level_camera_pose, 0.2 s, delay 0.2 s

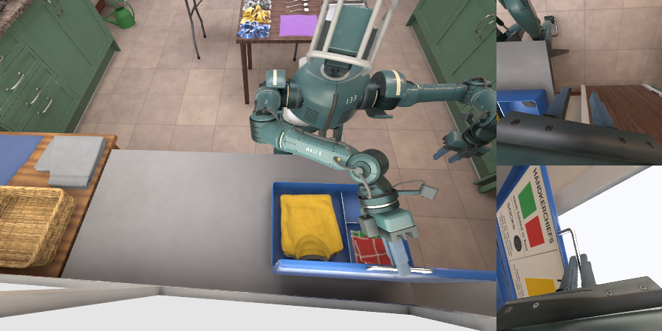R 277 496 24, 28 43 -86, -3 -89 -46, 8. L 688 752 402, -2 100 -1, 95 1 -32, 41. Base. Camera 1725, -4 89 46, 100 5 0
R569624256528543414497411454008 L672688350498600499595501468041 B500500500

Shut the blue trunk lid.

R570625268528546416497413451005
